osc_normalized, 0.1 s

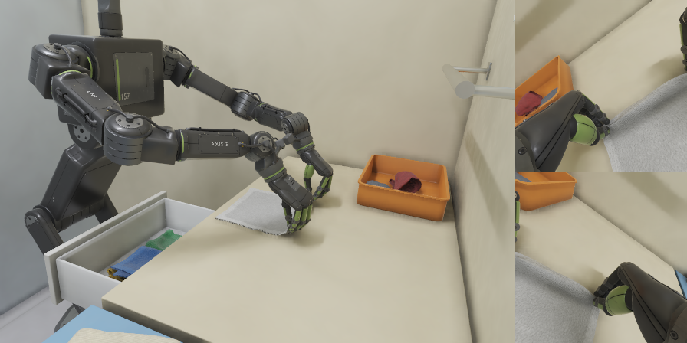R 636 -57 855, -4 11 -99, 100 -1 -4, 0, tips 14 36 125, 19 50 125, 3 50 126, -12 47 122, -27 49 110. L 632 145 854, -8 -9 -99, -100 1 8, 0, tips 15 -36 125, 23 -50 125, 4 -51 125, -12 -47 122, -27 -49 109. Base. Camera 859 -877 1293, -35 87 -34, 92 39 5

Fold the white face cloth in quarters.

[-0.034, 0.000, 0.060, -0.001, -0.050, -0.001, 1.00, 0.000, 0.000, 0.000, 0.000, 0.000, 0.000, 0.000, 0.000, 0.000, 0.000, 0.000, 0.000, 0.000, 0.000, 0.000, -0.030, 0.000, 0.062, -0.015, -0.063, 0.000, 1.00, 0.000, 0.000, 0.000, 0.000, 0.000, 0.000, 0.000, 0.000, 0.000, 0.000, 0.000, 0.000, 0.000, 0.000, 0.000, 0.000, 0.000, 0.000]
